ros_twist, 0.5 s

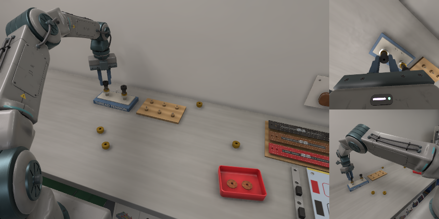R 711 215 917, 0 0 -100, 64 -77 0, 24. Base. Camera -73 -326 1435, 77 26 -58, 33 -94 3

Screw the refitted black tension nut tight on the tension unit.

twist: {linear: {x: 0.001, y: 0.000, z: 0.001}, angular: {x: 0.00, y: 0.00, z: 0.07}}
gripper: {position: 0.036}
cmd_vel: {linear: {x: 0.000, y: 0.000}, angular: {z: 0.000}}
